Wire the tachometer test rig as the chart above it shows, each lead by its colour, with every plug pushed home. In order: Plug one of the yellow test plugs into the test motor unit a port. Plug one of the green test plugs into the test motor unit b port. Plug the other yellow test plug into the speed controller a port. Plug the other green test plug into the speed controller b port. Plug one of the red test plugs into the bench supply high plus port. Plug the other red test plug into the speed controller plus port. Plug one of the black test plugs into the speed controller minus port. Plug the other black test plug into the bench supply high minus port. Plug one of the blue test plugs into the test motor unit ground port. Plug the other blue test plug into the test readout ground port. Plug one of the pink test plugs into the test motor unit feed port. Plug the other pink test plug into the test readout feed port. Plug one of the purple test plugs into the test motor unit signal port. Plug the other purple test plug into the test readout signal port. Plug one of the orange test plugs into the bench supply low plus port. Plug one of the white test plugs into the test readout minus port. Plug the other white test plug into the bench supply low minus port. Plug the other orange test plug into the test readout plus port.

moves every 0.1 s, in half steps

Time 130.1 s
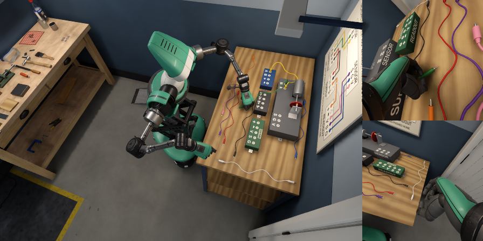C560 R502778367513594532590502457009t517530606i518564608m506543574r490540566l478539559e402777373 L576835468509599504479498598000t518463607i519445608m506457574r491460566l479461560e541785570

Li500505500
Lt500501499i500501500
Lt500497497i500504498m500500499r500499499l500499499
Lt500493496i501507496m501500497r500500497l500500497
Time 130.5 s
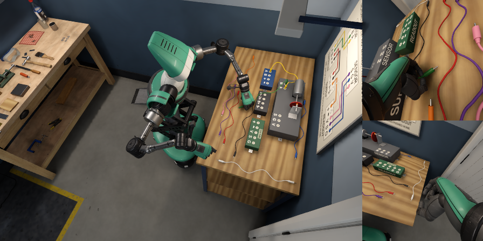C560 R502778367513594532590502457009t517530606i518564608m506543574r490540566l478539559e402777373 L576836468509599504479498598000t518463606i519447607m506457573r491460566l479461559e541785570

Lt501492496i502508496l501500497
Lm500500497r500500497l501500497
Li501507497m500500497r500500497l501499497
Lm500500497
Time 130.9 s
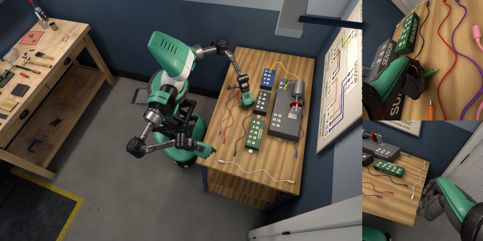C560 R502777367513594532590502457009t517530606i518564608m506543574r490540566l478539559e402777373 L576836469509599505479498598000t518462606i521448607m506457569r491460562l480460555e541785570

Lm500500497r499500497l500500498
Lm500500497r499500497l500500498
Lm500500497l500500498
Lm500500497r500499497l500499498
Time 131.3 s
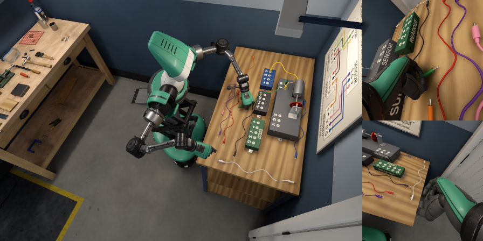C560 R502777367513594532590502457009t517530606i518564608m506543574r490540566l478539559e402777373 L575836468509599505479498598000t518462606i519448607m507457566r490460559l479460553e541785570

Ll500499498
L500496500m500499498
L497490500r500499499l500499499
L496480499t501494497i501505497m500499499
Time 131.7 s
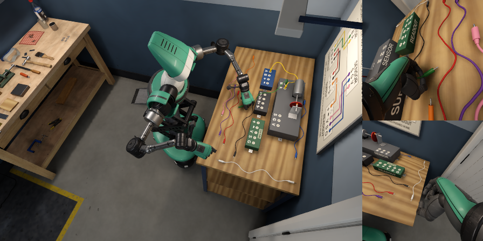C560 R502778367513594532590502457009t517530606i518564608m506543574r490540566l478539559e402777373 L575834469509599505479497598000t518462606i519448607m507456563r490459557l478459551e541784570

L496474499t500496498i500503498m500499499r500498499
L496476499t500497499i500503499m500499500
L497482498m500500501r499499501l500500501
L498490499
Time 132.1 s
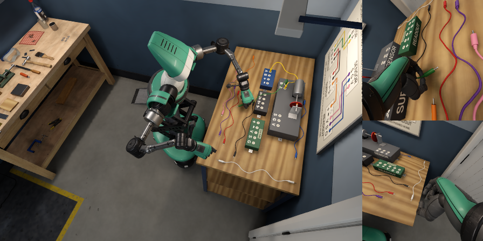C560 R502777367513594532590502457009t517530606i518564608m506543574r490540566l478539559e402777373 L574830468509599505479497598000t517462606i519448608m507455563r490458557l478459552e541783570

Lm500501502
L500498500
hold
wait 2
L500484500t501495498i501504498
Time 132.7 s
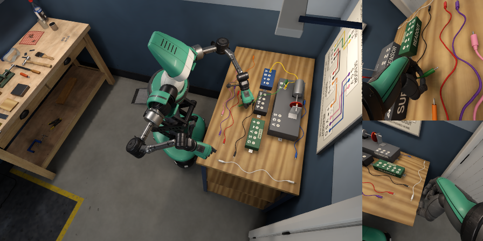C560 R502778367513594532590502457009t517530606i518564608m506543574r490540566l478539559e402777373 L574830468509599505479497598000t517462606i519448608m507456565r489458557l478459552e542783570

L502468501i501505498m500499499r500500499
L505454506501500496500m500499498l501500499
L509450514501500491500r500499499
L520454530503502485500r500499499
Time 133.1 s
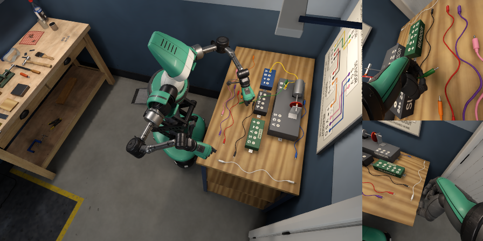C560 R502778367513594532590502457009t517530606i518564608m506543574r490540566l478539559e402777373 L576821469512599505479498598000t518462606i519448608m507455563r490458557l478459552e541780571

L531466545505502476500i501505497l500500499e485478534
L542476561506502468500
L548480567507500463500
L549484568507500463500
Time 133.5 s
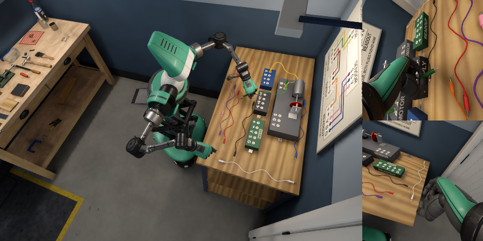C560 R502778367513594532590502457009t517530606i518564608m506543574r490540566l478539559e402777373 L584815481533594509479498598000t518462606i519448608m507455563r490457556l478459551e537777579

L549484568507502463500
L548484570508502461500
L548482570508502461500
L548484567508500461500
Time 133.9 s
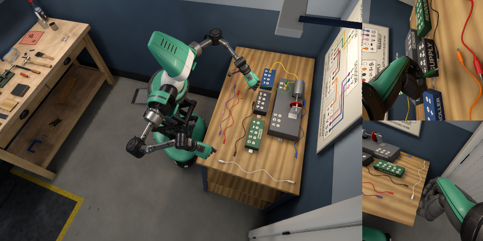C560 R502778367513594532590502457009t517530606i518564608m506543574r490540566l478539559e402777373 L596811496558581514480498598000t518462606i519448608m507455563r490457556l478459551e530777589

L548484567507500463500
L549484568507502463500
L549484568508502461500
L549484568508500461500
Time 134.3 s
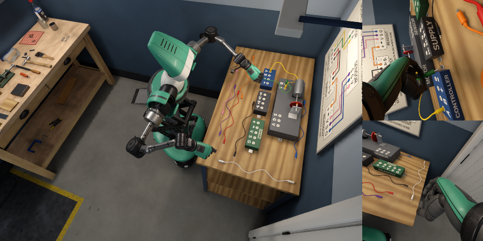C560 R502778367513594532590502457009t517530606i518564608m506543574r490540566l478539559e402777373 L607807511577561517480498598000t518462606i519448608m507455563r490457556l478459551e522777597

L549484568508500461500
L551484569507502463500
L549486565507502463500
L550490554505502469500
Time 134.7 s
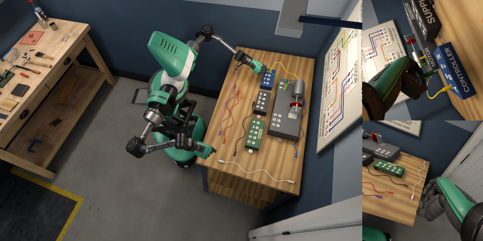C560 R502777367513594532590502457009t517530606i518564608m506543574r490540566l478539559e402777373 L618803525591537520480498598000t518462606i519448608m507455563r490457556l478459551e515777603

L550498537505500476500t501494497
L552504513503500485500
L549510494501500491500e531506478
L542510486
